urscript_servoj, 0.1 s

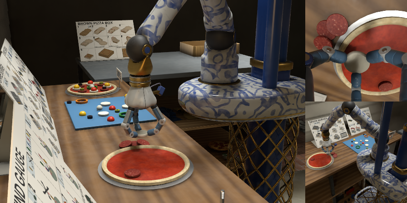R joints -51 42 -22 100 21 43 -72, 453 276 61, 0 -1 -100, -2 100 -1, 35, tips 0 -25 133, 22 13 132, -23 13 132. Torso joints 522. Base. Camera 743 1281 459, -30 -91 -27, -95 31 -1
servoj([-0.8954, 0.7348, -0.3763, 1.7391, 0.3637, 0.7425, -1.2526])
rq_move(192)
set_thumb([0.000, -0.025, 0.133])
set_index([0.022, 0.013, 0.132])
set_middle([-0.023, 0.013, 0.132])
set_torso([0.522])
set_base([0.000, 0.000, 0.0000])

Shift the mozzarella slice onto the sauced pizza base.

servoj([-0.9401, 0.7761, -0.4342, 1.6956, 0.4201, 0.7659, -1.1051])
rq_move(219)
set_thumb([0.000, -0.019, 0.130])
set_index([0.017, 0.010, 0.129])
set_middle([-0.017, 0.010, 0.129])
